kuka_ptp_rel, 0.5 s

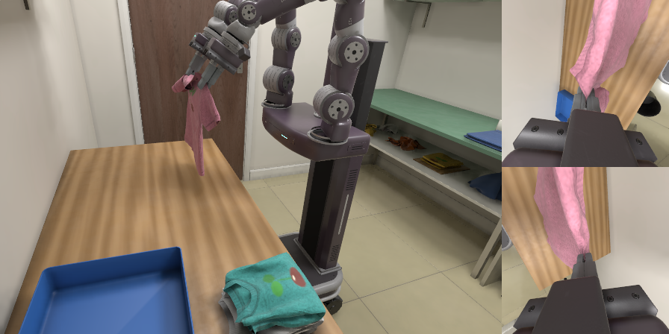R joints -18 -8 6 117 -15 32 -62, 441 -99 1136, 56 3 -83, 83 0 56, 3. L joints -18 -5 3 118 -14 32 -63, 444 95 1137, 56 -5 -83, -83 1 -56, 6. Torso joints 667. Base. Camera 649 942 1326, -35 -82 -45, -93 37 5

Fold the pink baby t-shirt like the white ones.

R: PTP_REL {A1 -2.59, A2 -4.45, A3 -0.08, A4 3.94, A5 -0.77, A6 3.81, A7 2.87}
R: GRIP(3.0)
L: PTP_REL {A1 -2.19, A2 -4.56, A3 -0.12, A4 3.95, A5 -0.17, A6 3.79, A7 1.70}
L: GRIP(4.9)
